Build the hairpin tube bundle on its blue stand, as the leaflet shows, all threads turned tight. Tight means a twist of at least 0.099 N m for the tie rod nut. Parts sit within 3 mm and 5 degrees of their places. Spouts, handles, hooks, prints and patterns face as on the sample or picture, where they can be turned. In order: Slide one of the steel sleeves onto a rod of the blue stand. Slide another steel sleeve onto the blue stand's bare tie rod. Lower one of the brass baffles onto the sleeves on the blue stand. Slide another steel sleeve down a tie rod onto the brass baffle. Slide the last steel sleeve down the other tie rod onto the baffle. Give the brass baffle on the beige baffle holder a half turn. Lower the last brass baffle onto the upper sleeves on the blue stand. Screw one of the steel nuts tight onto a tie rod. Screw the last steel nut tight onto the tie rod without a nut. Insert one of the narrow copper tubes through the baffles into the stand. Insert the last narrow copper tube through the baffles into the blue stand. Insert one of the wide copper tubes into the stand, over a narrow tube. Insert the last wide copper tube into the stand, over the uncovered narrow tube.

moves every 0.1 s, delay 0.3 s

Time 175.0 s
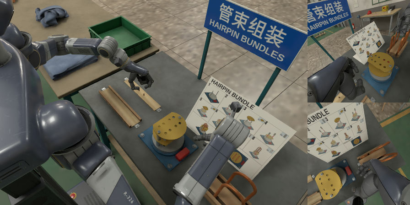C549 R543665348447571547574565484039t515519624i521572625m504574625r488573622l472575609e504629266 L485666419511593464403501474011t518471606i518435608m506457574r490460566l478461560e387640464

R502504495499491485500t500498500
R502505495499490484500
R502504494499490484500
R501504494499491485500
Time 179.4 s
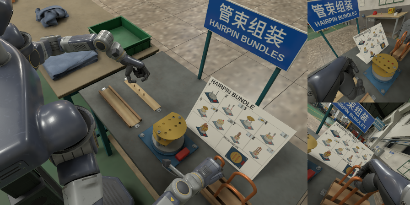C549 R553691334536589527571455554000t515537624i521553625m504551625r488551621l472553609e474628246 L483664425513590460405500468011t518471606i518435608m506457574r490460566l478461560e379641464

Rt501506498i500496498m500498499
Rt501509496i500493497m500497498
R499497500t501510496m500497498
R498494500e503493499
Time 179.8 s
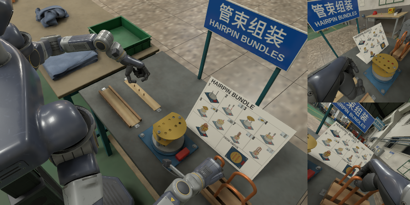C549 R554691334536589527571455554000t515539624i521552626m504551625r488549621l472551610e474628246 L483664425513590460405500468011t518471606i518435608m506457574r490460566l478461560e379641464

R498489500t501509497e505487498
R498484500e506482498
R498478501500498500500e506478498
R497474503500496500500e506472497
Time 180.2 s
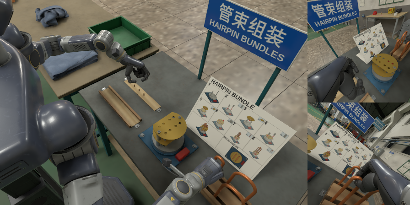C549 R553689334536589528571455554000t515541623i522551625m504550625r488547621l472549609e474627246 L483664425513590460405500468011t518471606i518435608m506457574r490460566l478461560e379641464

R497473504500493500500m500498500e507471499
R496474507500489500500e507471500
R495478509501486499500
R494482510501484500500i499494498e506484502 Le501499500
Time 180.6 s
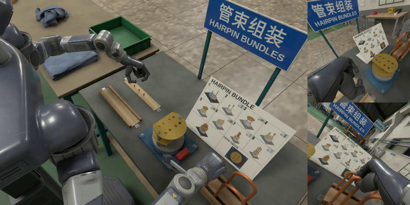C549 R553680334535589529568455557000t515541623i522551625m504550624r488547621l472549609e476617245 L483664425513590460405500468011t518471606i518435608m506457574r490460566l478461560e379641464

R494484510500483500500
R493487511499482500500
R494487512500481500500
R494487512500481500500
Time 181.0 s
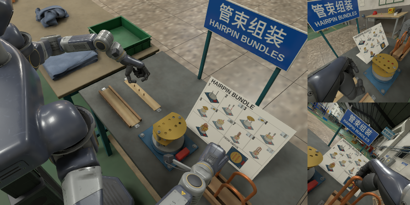C549 R551671339528589536554454571000t515541623i521551625m504549625r488547621l472549609e479607245 L483664425513590460405500468011t518471606i518435608m506457574r490460566l478461560e379641464

R494487512500482500500
R493488512500482500500
R493487512501482500500
R494487513501482500500
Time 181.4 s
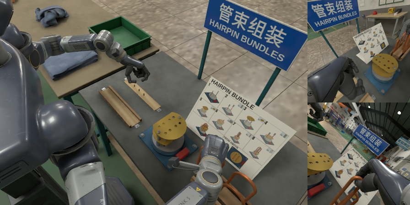C549 R548666344516589542532455583000t515541623i521551625m504549625r488547621l472549609e484604248 L483664425513590460405500468011t518471606i518435608m506457574r490460566l478461560e379641464

R494487513500482500500
R494487513500482500500
R493487513500482500500i499493497
R493488513500482500500
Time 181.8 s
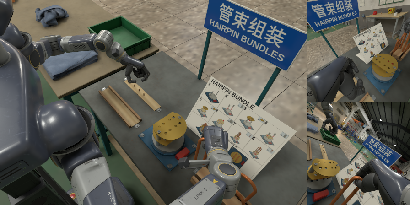C549 R545660350504589546508454589000t515541623i521551625m504549625r488547621l472549609e491603252 L483664425513590460405500468011t518471606i518435608m506457574r490460566l478461560e379641464

R493488514500481500500
R491488516500481500500
R489488519500482500500
R486489522500483499500
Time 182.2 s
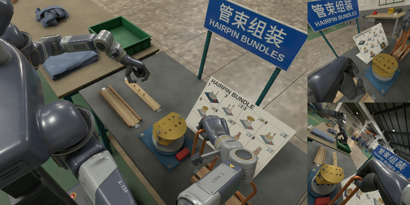C549 R543655356491589545483454587000t515541623i521550625m504549625r488547621l472549609e500601259 L483664425513590460405500468011t518471606i518435608m506457574r490460566l478461560e379641464

R481492526500485499500
R478494530500487500500
R475496533500489500500
R473498534500492500500
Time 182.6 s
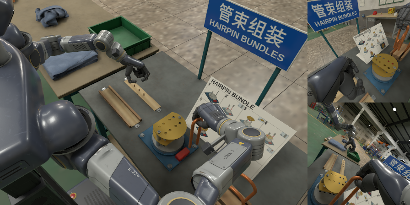C549 R537651365480589541460454579000t515541623i521550625m504549625r488547621l472549609e509601269 L483664425513590460405500468011t518471606i518435608m506457574r490460566l478461560e379641464

R472500534500495500500
R473502532500498500500
R475503529500499500500
R478502525500499500500
